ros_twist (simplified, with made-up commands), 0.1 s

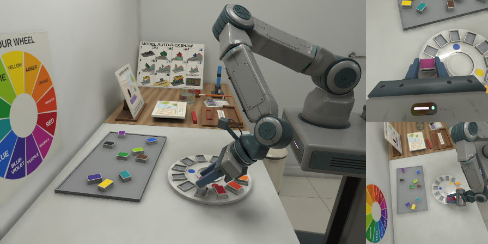R 446 320 62, 68 -12 -72, -16 -99 1, 36. Base. Camera 421 924 463, 13 -92 -37, -99 -16 4

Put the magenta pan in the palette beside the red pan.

twist: {linear: {x: 0.001, y: 0.000, z: -0.050}, angular: {x: 0.00, y: 0.00, z: 0.00}}
gripper: {position: 0.032}
cmd_vel: {linear: {x: 0.000, y: 0.000}, angular: {z: 0.00}}
